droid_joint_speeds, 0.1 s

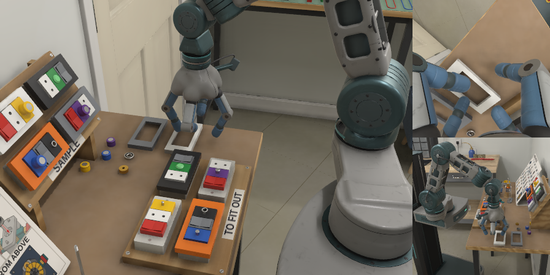R joints 67 -73 16 113 0 51 -102, 475 -118 890, 0 0 -100, -30 95 0, 48, tips 0 -33 129, 43 0 158, 0 34 127, -43 0 158. Torso joints 549. Base. Camera 37 584 1453, 41 -70 -58, -86 -51 0

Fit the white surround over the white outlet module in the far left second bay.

[-0.16, 0.14, 0.11, -0.24, 0.00, 0.12, 0.02, 0.70, 0.000, 0.000, 0.000, 0.000, 0.000, 0.000, 0.000, 0.000, 0.000, 0.000, 0.000, 0.000, 0.000, 0.000, 0.000, 0.00]
